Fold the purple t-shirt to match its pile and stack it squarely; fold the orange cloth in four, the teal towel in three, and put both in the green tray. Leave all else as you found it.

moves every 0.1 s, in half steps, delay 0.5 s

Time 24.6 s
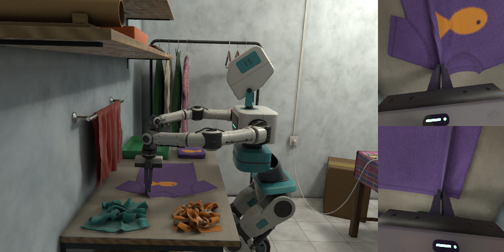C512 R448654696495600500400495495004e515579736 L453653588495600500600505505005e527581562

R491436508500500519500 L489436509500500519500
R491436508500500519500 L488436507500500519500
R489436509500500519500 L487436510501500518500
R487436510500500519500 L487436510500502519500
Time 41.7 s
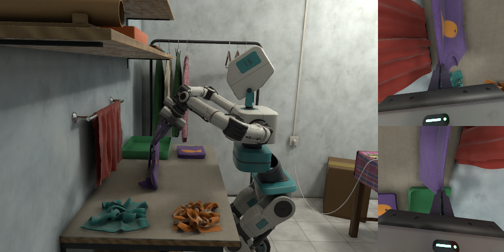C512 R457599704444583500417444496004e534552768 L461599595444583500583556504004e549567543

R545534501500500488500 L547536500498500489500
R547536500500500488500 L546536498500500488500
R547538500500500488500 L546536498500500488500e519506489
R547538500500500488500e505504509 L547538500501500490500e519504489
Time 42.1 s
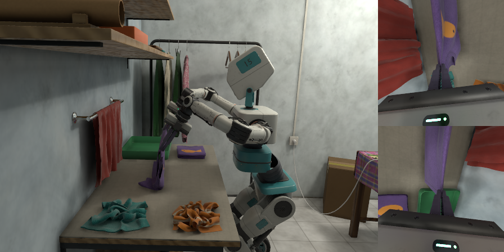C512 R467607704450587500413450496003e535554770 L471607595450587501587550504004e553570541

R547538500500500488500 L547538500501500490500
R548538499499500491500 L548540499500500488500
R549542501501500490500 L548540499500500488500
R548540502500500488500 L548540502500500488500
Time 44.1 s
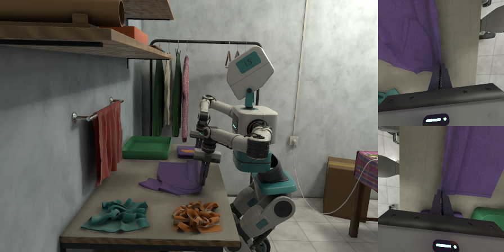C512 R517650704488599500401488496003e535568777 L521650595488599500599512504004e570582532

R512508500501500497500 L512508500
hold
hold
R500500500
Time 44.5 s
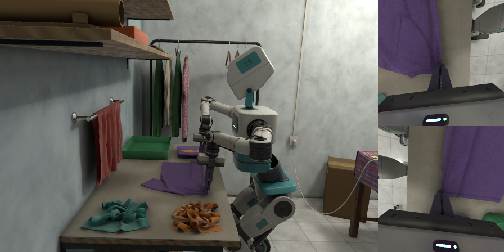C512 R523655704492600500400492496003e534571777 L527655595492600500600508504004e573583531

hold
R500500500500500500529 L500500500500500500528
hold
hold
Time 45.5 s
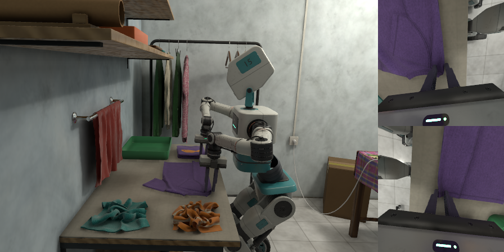C512 R526656704493600500400493496033e534571777 L529656595493600500600507504032e573584531

R500482500 L500482500
R500476500 L500478500
R500470500e506478499 L500472500
R500468500 L500468500
R502468499 L500468500
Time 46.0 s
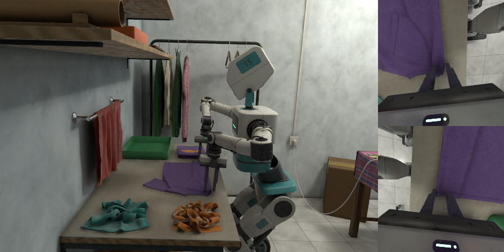C512 R525655704493600500400493496032e534571777 L529655595493600500600507504032e573583531

R500472500 L500472500
R498476501 L498474501500496500500
R497482499 L496478500502488499500
R487486498 L484480505502478499500e481486507
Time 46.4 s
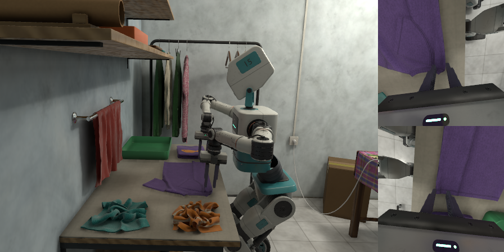C512 R526649704493600500400493496032e536567777 L529649595493600500600507504032e573582531

R478488499501500497500 L467482508501470497500e464480510
R468488501 L452484513501466497500
R460490499 L439484516502464499500
R451490497 L427484518500464500500
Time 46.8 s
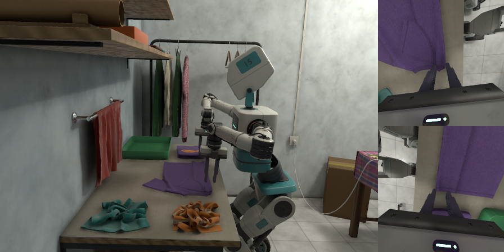C512 R525643704493600500400493496032e537564778 L529643595493600500599507508032e573581531

R445492498499500498500 L419486521500464500500
R442494500 L413488522502464499500
R441494498502500499500e486494480 L413490522503464501500
R442494497 L417492522501466502500e445482540
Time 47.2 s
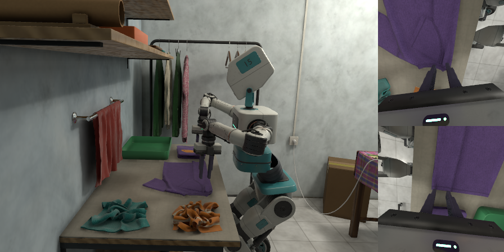C512 R519641703495600500400495496032e536564777 L519639597495600500595505532032e563577534

R445496498500500500500 L421494520501466502500
R449500500 L427496518500464500500
R451502499500500500500 L433502517502464499500
R452506498 L435506516503466501500
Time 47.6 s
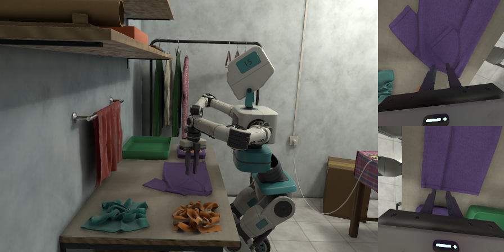C512 R506639703496600500400496496032e533564774 L501637602496600499582504556032e548574543

R451510499500502500500 L433512517501466502500
R450512498499502498500 L431516518500464500500
R448516499 L431520518500464500500
R451518499 L435522516501466502500
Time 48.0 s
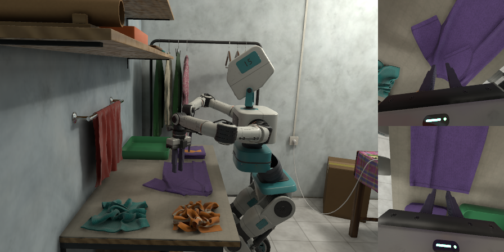C512 R495639703497600500400497496032e530565770 L485636606498600499565502576032e537572552

R453520500500500500500 L437524515501466502500
R456522501 L443526513500464500500
R460524499500500500500 L449528512500464500500
R468524498500500500500 L457528510501466502500
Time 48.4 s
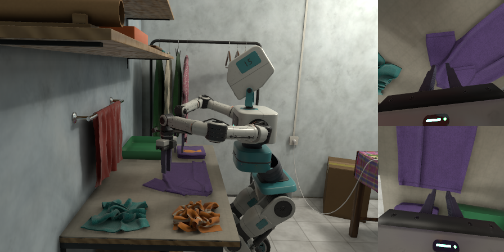C512 R484641702499600500400499497032e526567765 L470639610499600499542501591032e528573562

R474522499 L465528507501468502500
R481524500500500500500 L474526504501476502500
R486524499 L481526504500486500500
R491526501 L486528504
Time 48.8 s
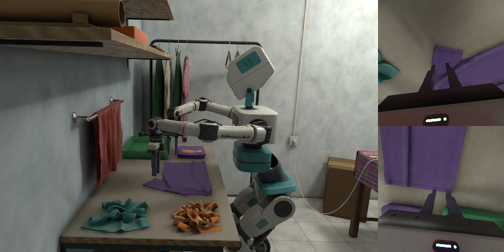C512 R474646702500600500400500497032e523571760 L458645613500600499516501599032e521576574

R493526500 L489528502
R495522499 L491524501
R497520499 L496522500
R498516501 L498516501
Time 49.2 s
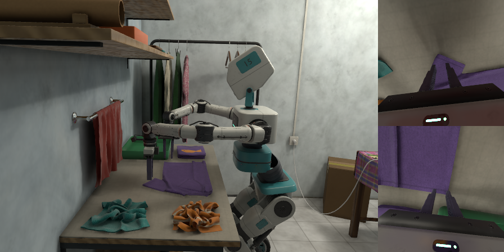C512 R470651702500600500400500497032e521573757 L452650614500600500499500600032e519579579

R498510501 L498510501
hold
R500502500 L500502500
hold
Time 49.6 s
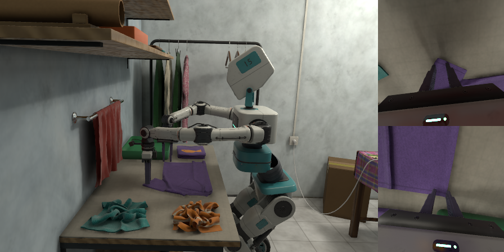C512 R469656702500600500400500497032e521576756 L450656614501600500498500600032e517582583

hold
R500502500
R504504500 L503506501
R507506500 L504508500
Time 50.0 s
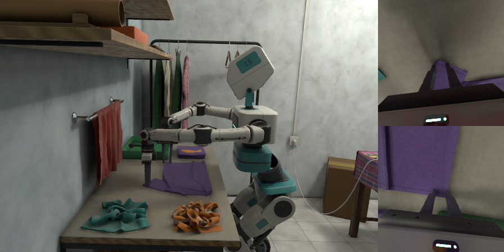C512 R469658702500600500400500497032e520578755 L449658615500600500498500600032e517584583

L504506500
R503504501
R502504499 L502504499
R500504500
R500506500 L502506499
R502506499500500500493 L500506500500500500494
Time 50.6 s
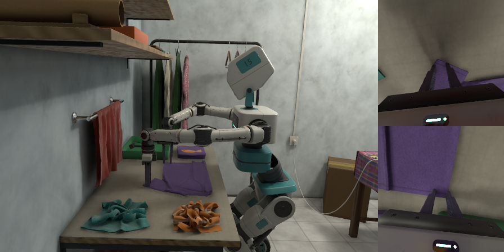C512 R469659702500600500400500497032e521578756 L450659615500600500498500600032e517584582

R504506500
R507506500500500500490 L502508499500500500490
R509506499500500500490 L502508499500500500490
R508506502501500497490 L501506497499500498490
R508506502
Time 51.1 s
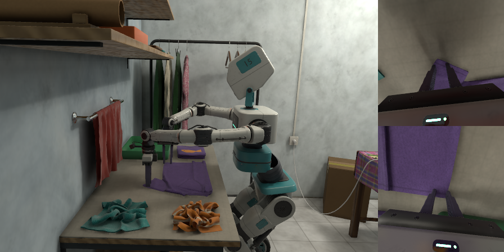C512 R470659702500600500400500497032e521578756 L450659615500600500498500600032e517584582

R510506501500500500494 L500508500499500498494
R510508501500500500494 L499508498500500500494
R510508501
hold
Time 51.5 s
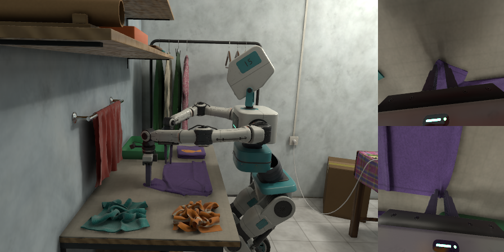C512 R471659702499600500400499497018e521578757 L450659615499600500498500600021e518584581

hold
hold
hold
hold
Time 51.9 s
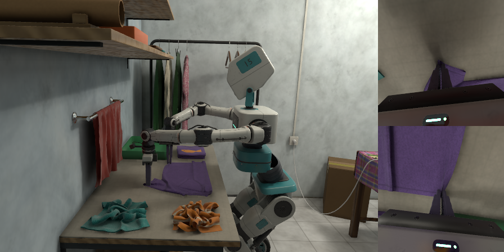C512 R472659702499600500400499497005e521578758 L450659615500600500498500600004e517584582

R504506502 L502500499
R504504502500500500500 L503494498
R505500501501500502500 L504484500
R505496501500500504500 L507474500499500503500
R504492500500500507500 L510468501
R503488501500500507500 L514464501499500503500
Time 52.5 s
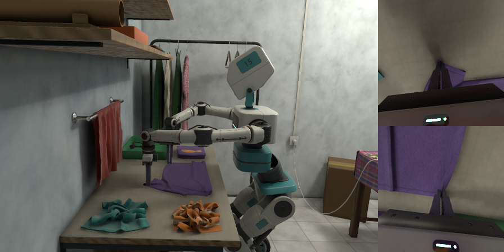C512 R473659702499600500400499497005e521578758 L450659615500600500498500600004e518584582

R505486501500500507500 L519460500500498504500
R507484500501500509500 L522456501
R507484500501500509500 L527458502499500503500
R507486500499500510500 L532460502499500503500
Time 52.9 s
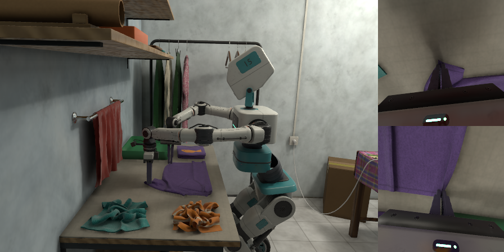C512 R474658702496600500400496497005e523577760 L452654615499600500498500600004e519581579

R509486499499500510500 L538462501499500503500
R512486500501500509500 L540462501502500503500
R512488500501500509500 L543468502502500503500
R513488502501500509500 L547472500499500503500
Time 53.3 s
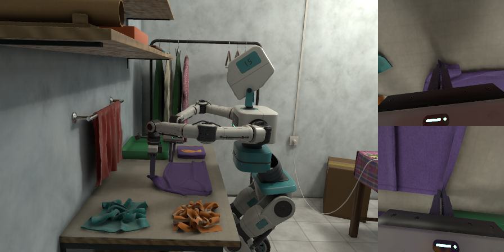C512 R475655703489599500401489497005e524574763 L457645615495600500497500600004e522576572

R514490501501500509500 L548476502
R513490499501500509500 L550478502499500503500
R513492499499500510500 L552482501
R514492501499500510500 L554486500501500502500
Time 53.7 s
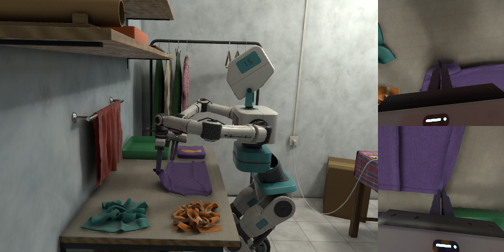C512 R477652702483599500402483497004e526573766 L464638615492600500497500600004e525573567

R515496502501500509500 L553492503501500502500
R514498501501500509500 L553496503499500503500
R514500501501500509500 L555502502499500503500
R514500501501500509500 L554506500499500503500e525496476
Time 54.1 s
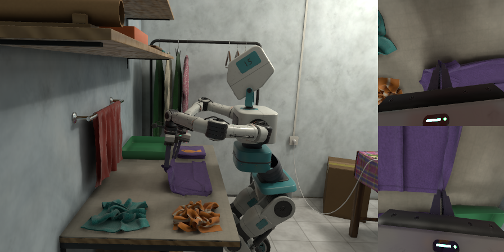C512 R480650702475597500403475497004e529571769 L476632615489599499497500600004e532570558

R514502501501500509500 L552510501501500502500e523496479
R514502501501500509500 L550512502501500502500
R514502501501500509500 L548514502499500503500
R513502502499500510500 L548518502499500503500
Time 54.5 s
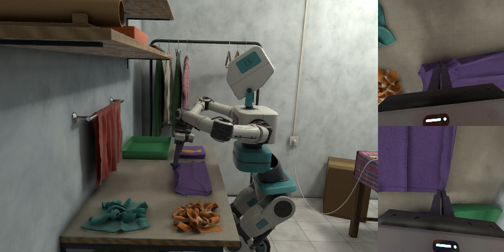C512 R483649703468595500405468497004e530570772 L488631616486599499497500600004e537570553

R513506502499500510500 L546524503499500503500
R512508500501500509500 L542528500499500503500
R510510501502500511500e499500498 L538532501501500502500
R509510499502500511500 L535536500501500502500
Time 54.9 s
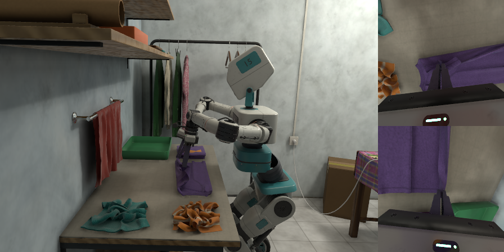C512 R486649703462592501408462497004e531570773 L498633616484599500497500600004e541570549

R509510499501500509500 L531538500500500504500
R507512500500500507500 L524538502
R505512501500500507500 L520536502499500503500
R504512500501500509500 L516534500499500503500
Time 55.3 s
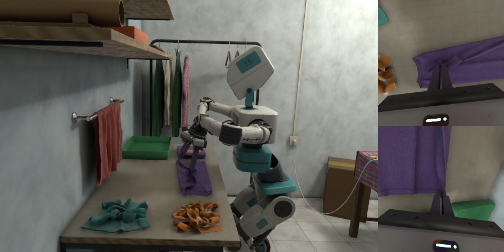C512 R489651703455589501411455497004e532571774 L507639616481598499497500600004e544572546

R504510500500500507500 L513532499
R504508500499500505500 L510528501501502502500e502506499
R501506502500500504500 L505520501
R500504500500500504500 L504514500
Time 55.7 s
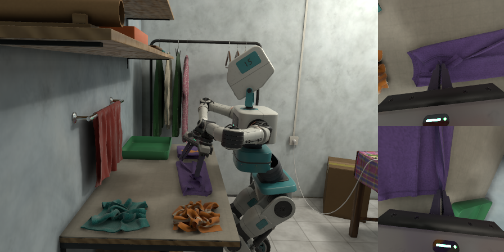C512 R490653703449586501414449497004e532572774 L514647617479598500496500600004e545576544

hold
R500502500
L500500500
R500500500
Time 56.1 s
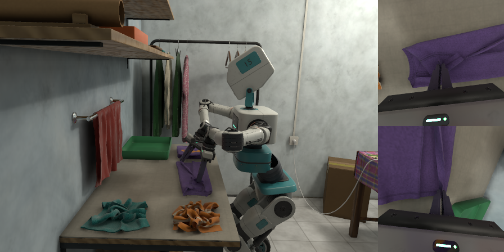C512 R491655703444583501417444497004e531575774 L516654617477597500497499600004e546579544

hold
L500498500
L497488499
L493474500499498498500
L487460501500498496500
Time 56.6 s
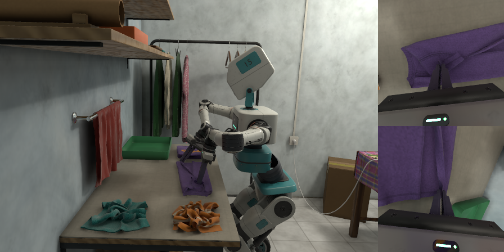C512 R491655703443582501418443497004e531575774 L517655617477597500497499600004e546579544

L480452502500500496500
L475450501499500494500
L471452501500500493500
L466454502500500493500
L463458501500500493500
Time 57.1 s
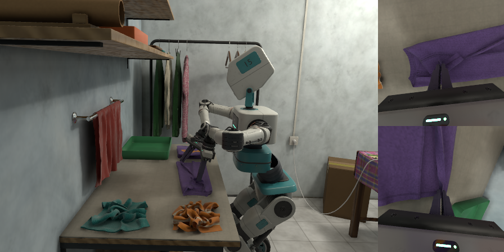C512 R491655703443582501418443497004e531575774 L515649617478598500496500600004e546577544

L457462502500500496500
L449464500500500496500e480482521
L443468502499500494500e477482523
L443474502500500493500e474486527
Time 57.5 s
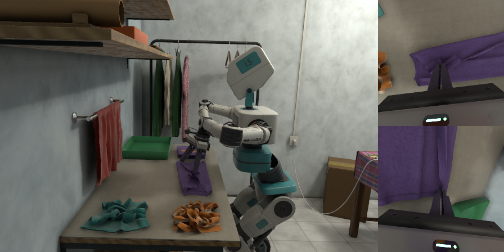C512 R491655703443582501418443497004e531575774 L509639617483599500496500600004e544573546

L444486501501500495500e476492526
L444496501500500496500
L440506501499500494500
L438512502499500494500
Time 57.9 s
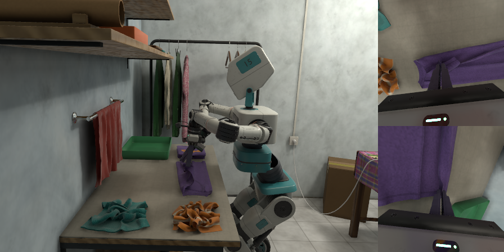C512 R491655703443582501418443497004e531575774 L498631618488599499496500600004e539569551

L440518501500500496500
L446522500500500496500
L458520500500500496500
L477516500501500497500
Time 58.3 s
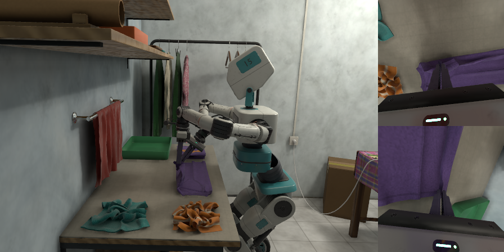C512 R491655703443582501418443497004e531575774 L486629618494600500497500600004e533568557

L497510499500500504500
L516506500501500509500
L531504498500500512500
L541504499501500513500
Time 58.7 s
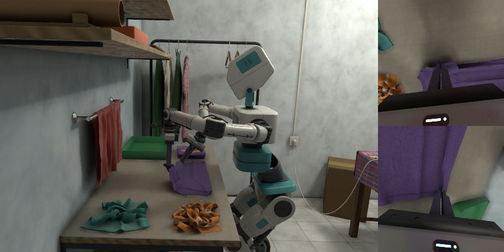C512 R491655703443582501418443497004e531575774 L474634618499600499497501600004e527570564

L546504498500500512500
L546506498499500510500
L544510499501500509500
L541514499502500511500
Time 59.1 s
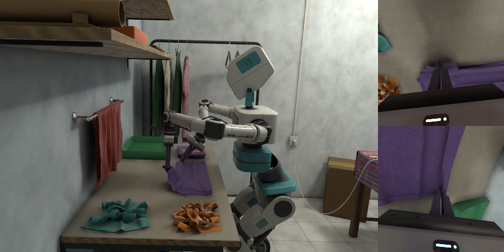C512 R491655703443582501418443497004e531575774 L477635618494600500497500600004e530571561

L541522499501500509500
L541528499499500510500e521504480
L538532498499500510500
L536530497501500509500
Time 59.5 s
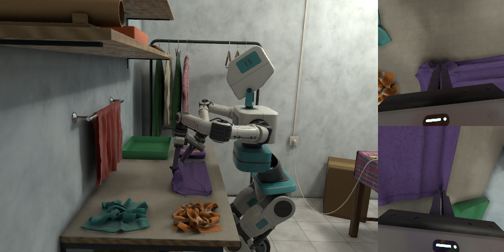C512 R491655703443582500418443497004e531575774 L485636618486599499497500600004e534571555

L531532498501500509500
L528530500501500509500
L523528500501500509500
L521528499499500510500
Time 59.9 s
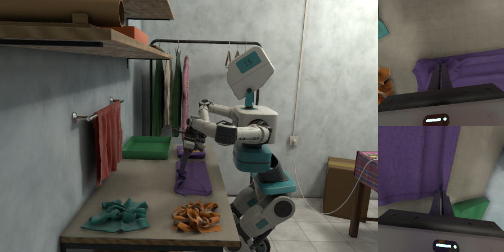C512 R491655703443582500418443497004e531575774 L495642617476597500497500600004e541573548

L518528499499500510500
L513524499501500509500
L509518499501500506500
L504512500500500504500
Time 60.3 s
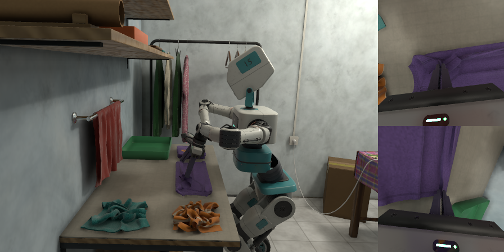C512 R491655703443582500418443497004e531575774 L501649617470595500497499600004e544577545

hold
hold
hold
R500500500500500500524 L500500500500500500528
